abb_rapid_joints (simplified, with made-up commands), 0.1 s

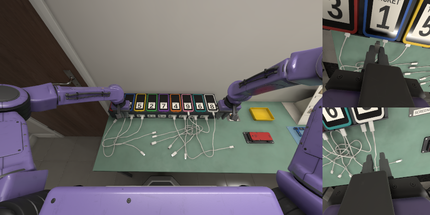R joints 137 14 -6 107 -4 -34 7, 472 -336 952, 0 0 -100, -2 -100 0, 18. L joints 102 39 48 93 -63 -65 65, 520 225 891, 1 0 -100, -1 -100 0, 11. Torso joints 837. Base. Head 0 55. Camera 123 -1 1542, 57 0 -82, 0 -100 0
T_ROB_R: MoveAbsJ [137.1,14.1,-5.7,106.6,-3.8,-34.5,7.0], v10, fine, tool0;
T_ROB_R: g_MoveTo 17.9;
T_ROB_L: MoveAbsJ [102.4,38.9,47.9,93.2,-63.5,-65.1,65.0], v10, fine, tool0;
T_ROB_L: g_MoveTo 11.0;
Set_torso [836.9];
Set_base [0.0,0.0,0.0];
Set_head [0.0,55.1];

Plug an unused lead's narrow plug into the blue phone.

T_ROB_R: MoveAbsJ [137.1,14.2,-5.8,106.6,-3.9,-34.4,6.9], v10, fine, tool0;
T_ROB_L: MoveAbsJ [102.3,38.6,48.1,92.7,-63.3,-65.1,65.0], v30, fine, tool0;
T_ROB_L: g_MoveTo 0.0;
Set_base [0.2,0.0,0.0];
